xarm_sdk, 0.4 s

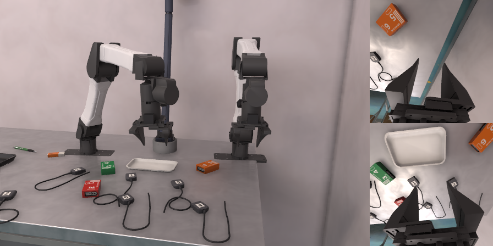R 269 3 117, -2 3 -100, 1 100 3, 69. L 257 298 117, 1 0 -100, 2 100 1, 56. Camera 1211 153 411, -97 -6 -24, -6 100 1
right.set_servo_cartesian([269.0, 3.1, 116.7, 178.2, -1.2, 179.4])
right.set_gripper_position(780)
left.set_servo_cartesian([257.3, 297.7, 117.4, 179.7, 0.5, 178.8])
left.set_gripper_position(635)

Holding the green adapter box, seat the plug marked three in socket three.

right.set_servo_cartesian([261.1, -64.7, 115.4, 177.7, 1.1, 186.6])
right.set_gripper_position(774)
left.set_servo_cartesian([293.4, 246.2, 114.8, 179.8, 0.5, 184.9])
